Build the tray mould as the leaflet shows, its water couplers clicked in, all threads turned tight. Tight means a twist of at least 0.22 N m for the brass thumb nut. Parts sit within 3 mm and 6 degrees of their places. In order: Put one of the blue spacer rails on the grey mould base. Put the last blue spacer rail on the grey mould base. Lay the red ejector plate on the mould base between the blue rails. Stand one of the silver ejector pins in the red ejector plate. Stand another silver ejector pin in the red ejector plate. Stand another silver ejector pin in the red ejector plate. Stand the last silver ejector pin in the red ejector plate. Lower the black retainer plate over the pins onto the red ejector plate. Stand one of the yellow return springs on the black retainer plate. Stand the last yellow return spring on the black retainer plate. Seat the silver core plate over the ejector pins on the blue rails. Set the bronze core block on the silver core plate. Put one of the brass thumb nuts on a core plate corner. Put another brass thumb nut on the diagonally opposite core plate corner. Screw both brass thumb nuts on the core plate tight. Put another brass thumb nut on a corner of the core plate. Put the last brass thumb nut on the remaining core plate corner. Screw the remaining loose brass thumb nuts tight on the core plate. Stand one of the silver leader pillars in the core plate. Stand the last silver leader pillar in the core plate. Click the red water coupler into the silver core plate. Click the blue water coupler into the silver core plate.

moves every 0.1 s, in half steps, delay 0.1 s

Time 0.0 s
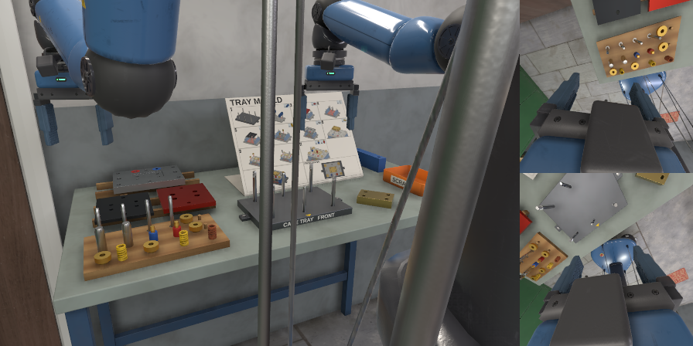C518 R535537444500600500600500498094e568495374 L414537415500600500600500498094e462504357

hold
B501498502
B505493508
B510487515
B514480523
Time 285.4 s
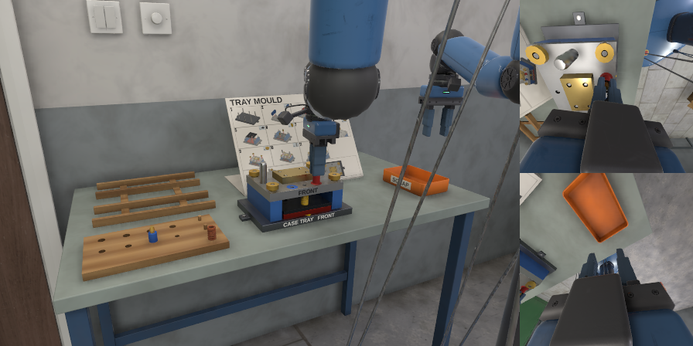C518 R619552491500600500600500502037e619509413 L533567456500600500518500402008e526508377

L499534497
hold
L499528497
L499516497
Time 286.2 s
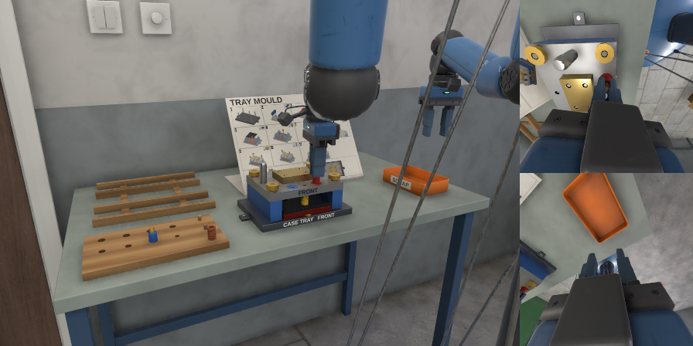C518 R619552492500600500600500502037e619510413 L533568456500600500518500402008e526509376

hold
L501500498
L501496498
hold
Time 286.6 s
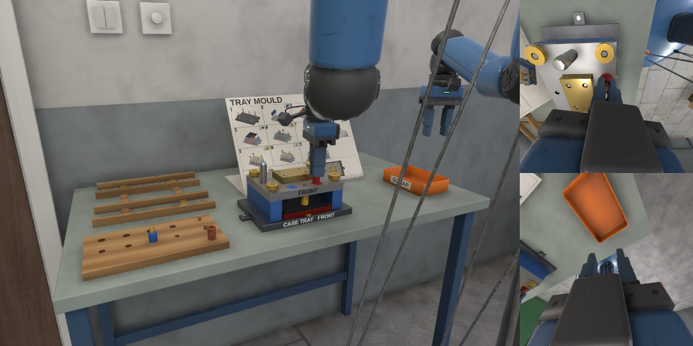C518 R619552492500600500600500502037e619510413 L533568456500600500518500402008e526508376

hold
hold
L501498498500500500516
hold
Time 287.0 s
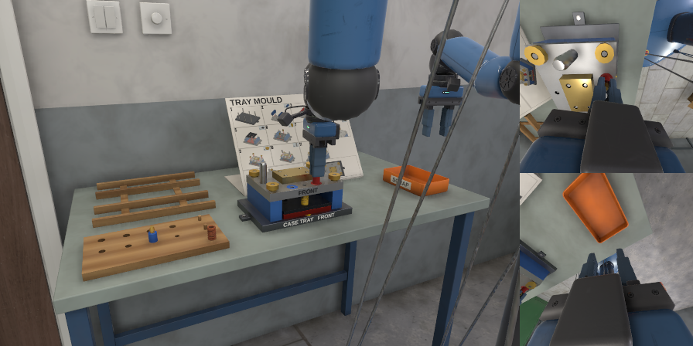C518 R619552492500600500600500502037e619510413 L533568456500600500518500402008e526508376

hold
hold
L499500497
hold
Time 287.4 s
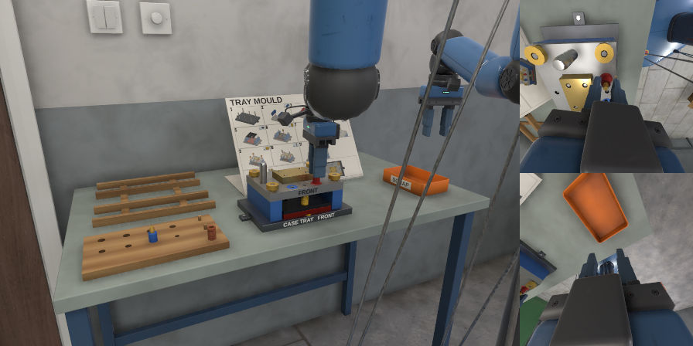C518 R619552491500600500600500502037e619509413 L533568456500600500518500402024e526508376

hold
hold
L499484502
L494470499
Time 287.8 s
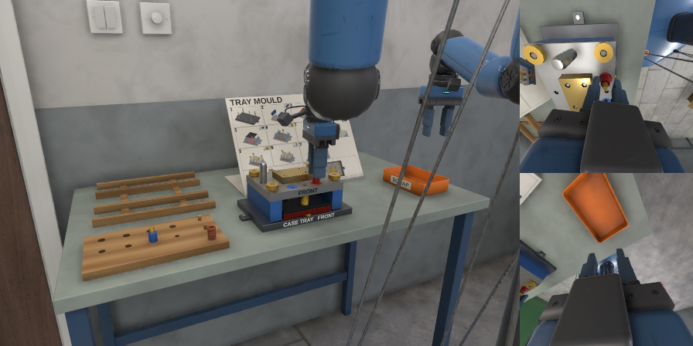C518 R619552491500600500600500502037e619509413 L533568456500600500518500402024e526508376

L474472490
L449484477500500500503
L424492468
L408498460
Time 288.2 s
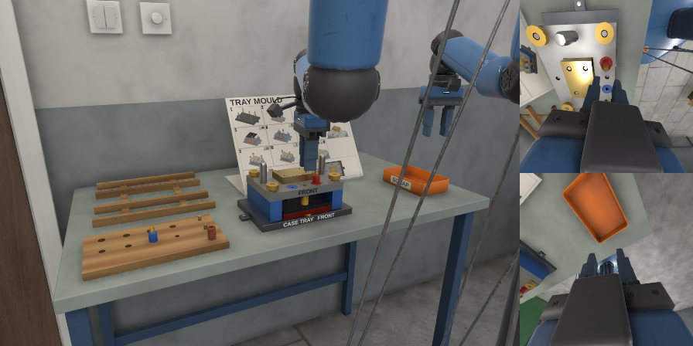C518 R619552492500600500600500502037e619509413 L525563453500600501518500402024e525509374

L402500459
L402502459499500502503
L402504459
L402504459
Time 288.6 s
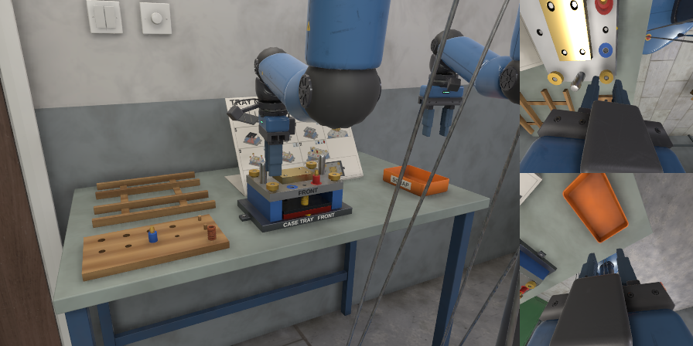C518 R619552491500600500600500502037e619509413 L503563444500600500518500402027e524509367

L399504460
L399504460
L400504458
L400504458
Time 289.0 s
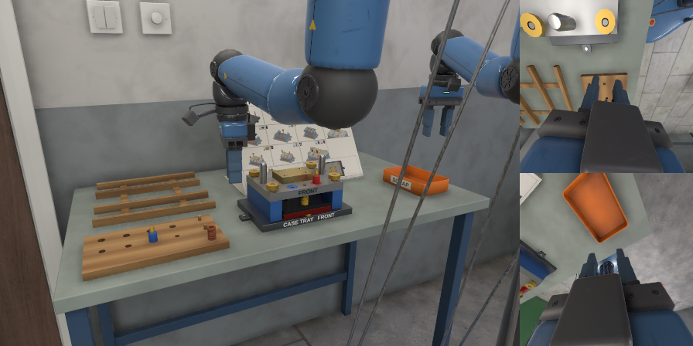C518 R619552491500600500600500502037e619509413 L481564435500600500518500402027e523509366

L401504461
L401504461
L401508461
L403512462
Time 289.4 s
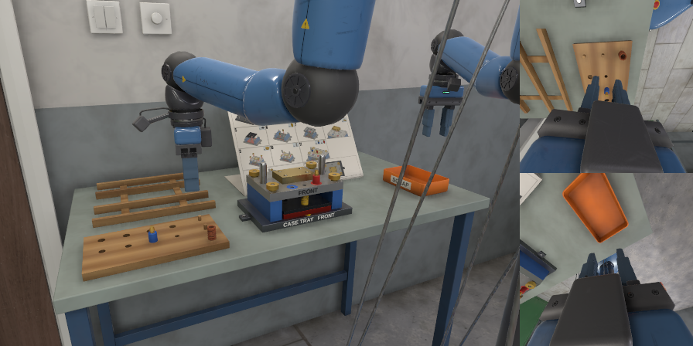C518 R619552491500600500600500502037e619509413 L460565426500600500518500402027e518509369

L413520464
L429528472
L457534484
L483534494
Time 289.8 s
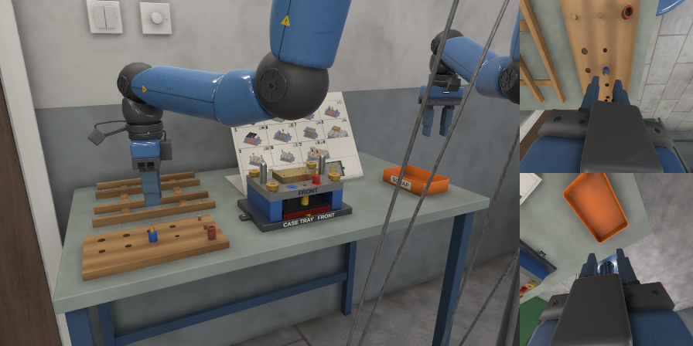C518 R619552491500600500600500502037e619509413 L443570419500600500518500402027e509507373

L496522498
hold
hold
hold
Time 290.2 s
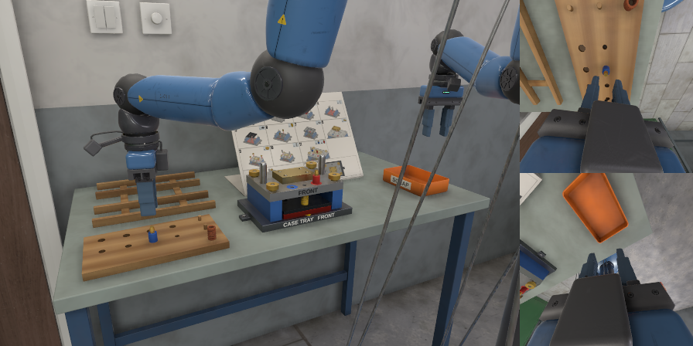C518 R619552491500600500600500502037e619509413 L442574419500600500518500402027e507507374

L499526502
L499552502
L502552501
L499540502500500500473
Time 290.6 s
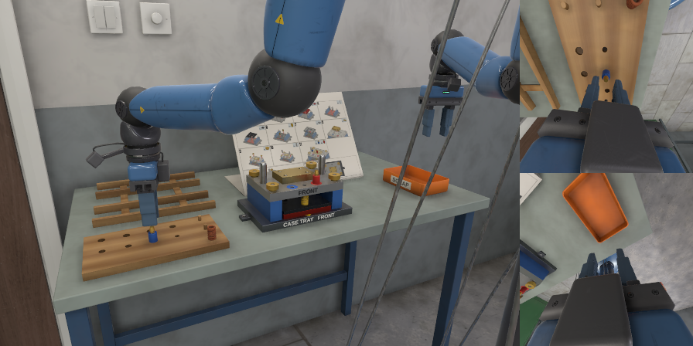C518 R619552491500600500600500502037e619509413 L442582419500600500518500402027e506507375

L499522502
L500508500
hold
hold
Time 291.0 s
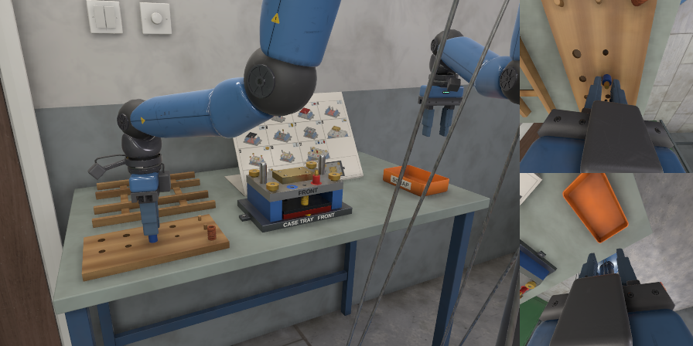C518 R619552492500600500600500502037e619509413 L442586419500600500518500402013e505506375

hold
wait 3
L501466498
L504432500
L512410503
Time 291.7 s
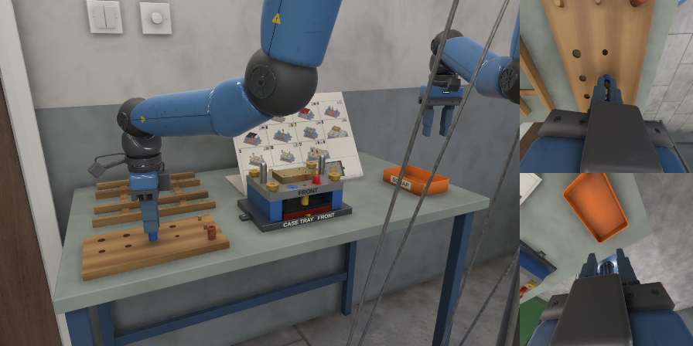C518 R619552492500600500600500502037e619509413 L442580419500600500518500402009e507507374

L522400509
L540404517
L558418526498502499500
L580440532498504499500
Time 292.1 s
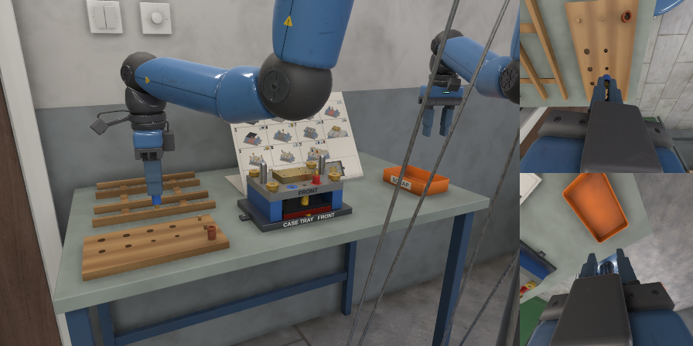C518 R619552491500600500600500502037e619509413 L447562421499600500518500402009e511508373

L593462538501504498500
L600482542501504498500
L603494544501504498500
L604500542501504498500
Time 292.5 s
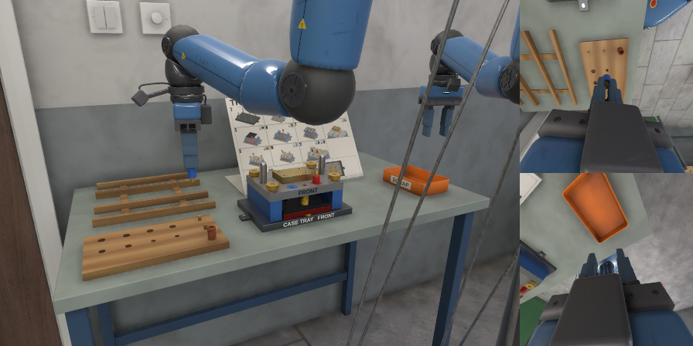C518 R619552492500600500600500502037e619509413 L466553429499600500515500401009e518509370

L604502542501504498500
L603502544501504498500
L604502542499504497500
L604504542501504498500
